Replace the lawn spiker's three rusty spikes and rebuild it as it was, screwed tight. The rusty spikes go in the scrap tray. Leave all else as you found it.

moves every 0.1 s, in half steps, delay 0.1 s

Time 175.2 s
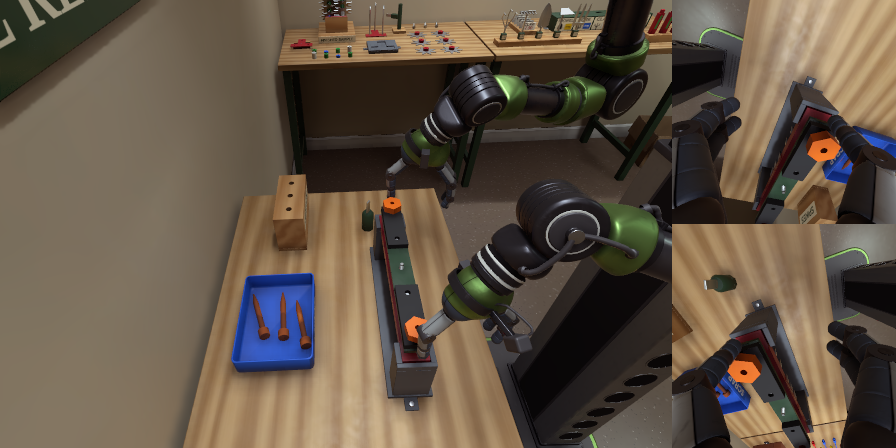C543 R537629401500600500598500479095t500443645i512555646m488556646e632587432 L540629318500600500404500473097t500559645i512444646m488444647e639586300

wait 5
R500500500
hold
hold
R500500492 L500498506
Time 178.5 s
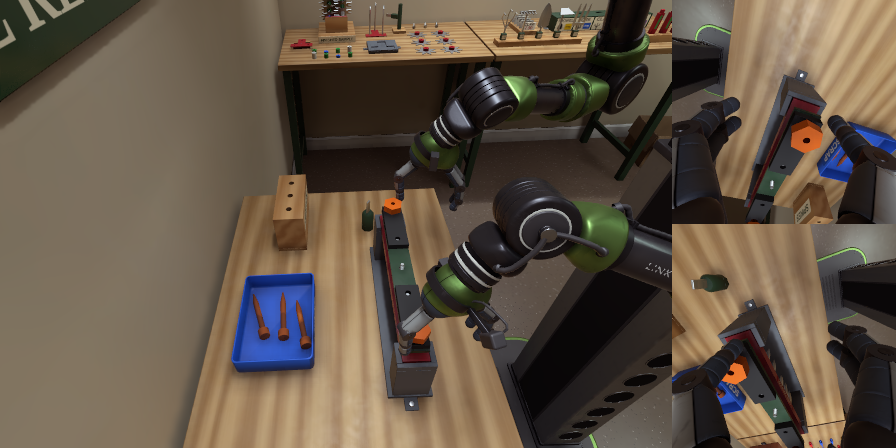C543 R540630400500600500598500478092t500446645i512555646m488556646e634586436 L532629321500600500404500473097t500558645i512444646m488444647e632588302

R418500461t500496500 L484500522
R449500455
R476498474
hold
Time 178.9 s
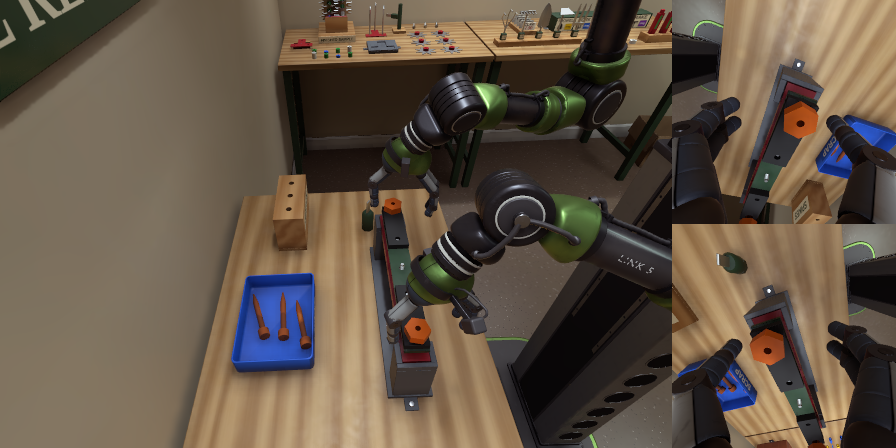C543 R528630396501600500598499479095t500444646i512555646m488556646e622591428 L529630324500600500404500473096t500557645i512444646m488444647e627590302

hold
R504498500
hold
hold
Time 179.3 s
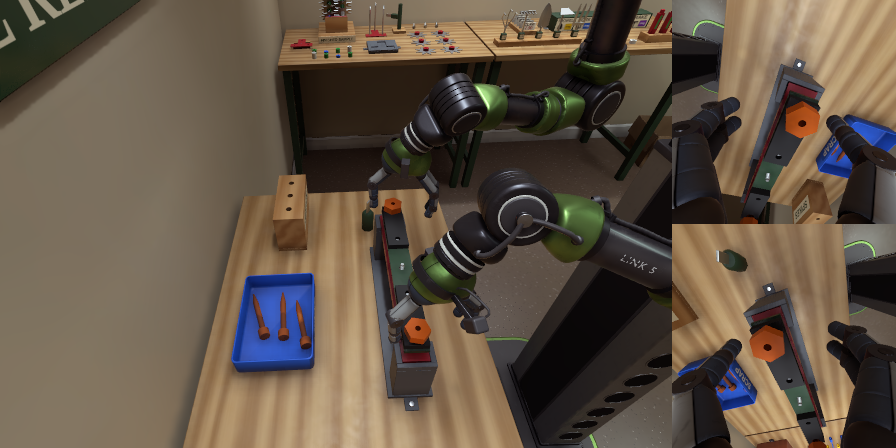C543 R528630395500600500598500479095t500443646i512555646m488556646e621591428 L530629324500600500404500473096t500557645i512444646m488444647e627590302

hold
hold
R496498502500490502500t500508500i500491500m500491500 L496498498500468500500t500491500i500509500m500508500
R490498504500480502500t500512500i500488500m500487500 L490500496500438500500t500487500i500512500m500512500
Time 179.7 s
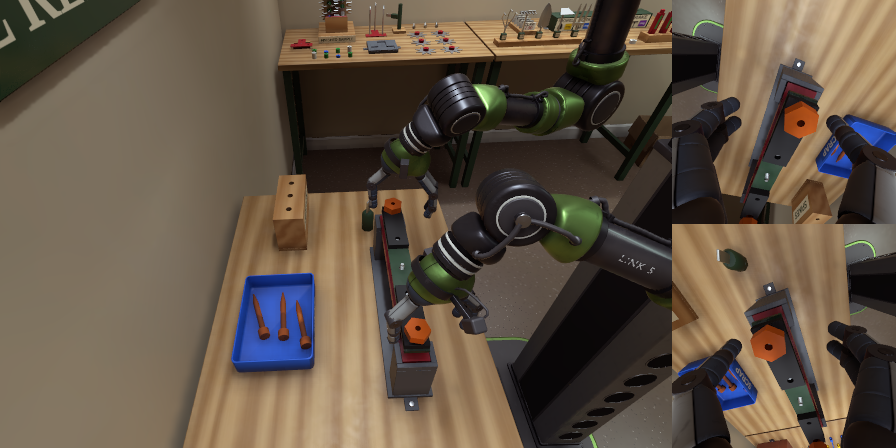C543 R527630395500600500598500479095t500443646i512555646m488556646e621591428 L529630324500600500404500473096t500557645i512444646m488444647e627590302

R486498504500474500500t500512500i500488500m500488500 L486500496500416500500t500488500i500512500m500512500
R484500504500472500500t500512500i500488500m500488500 L484500496500410500500t500488500i500512500m500512500
R484500504500472500500t500512500i500488500m500488500 L482498496500408500500t500488500i500512500m500512500
R484498504500472500500t500512500i500488500m500488500 L484498496498408500500t500488500i500512500m500512500
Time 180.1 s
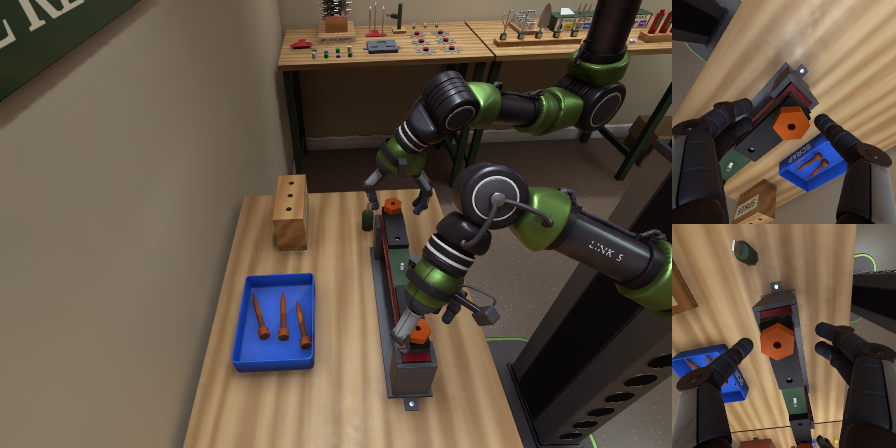C543 R525630395500600500600500494065t500458646i512540646m488540646e620591427 L527630324500600501428501430065t500541645i512460646m488459647e619591304

R490498502500472500500t500512500i500488500m500488500 L490498498498408500500t500488500i500512500m500512500
R496498502500472502500t500512500i500488500m500488500 L496498498498414500500t500488500i500512500m500512500
R502498500500480502500t500512500i500488500m500488500 L500498500498440500500t500488500i500512500m500512500
Rt500505499i500497500m500497500 L502498500500468500500t500496499i500503499m500503499
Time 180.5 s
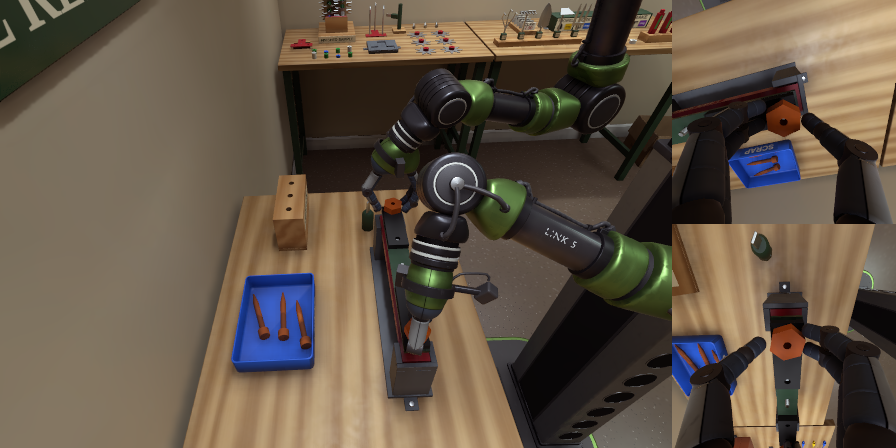C543 R523629396500600500600500509039t500471646i512528647m488528647e620591425 L525630323500600500469500405039t500528645i512472647m488472647e609592308

R502498500t500512495i500491497m500491497 L502498500500490500500t500487495i500510497m500510497
Rt500523489i500482493m500482493 Lt500475489i500519493m500519493
Rt500530485i500476490m500476490 Lt500469485i500525491m500524491
R502498500500506500500t500528486i500477491 L502498500500506500500
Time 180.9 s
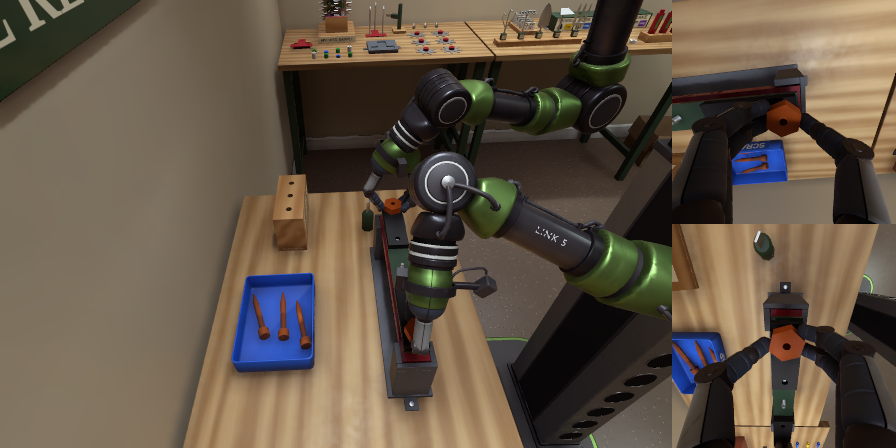C543 R523630396500600500599500513027t500479644i512522646m488523646e621591425 L525630323500600500482500402028t500522644i512477646m488477646e606593309

R504496500500538500500t500529486i500476491m500474490 L502498500500538500500t500470485i500525490m500525490
R504496500500576500500 L502498500500576500500
R504498500500602500500 L502498500500604500500
R502498498500614502500 L502498502500614502500
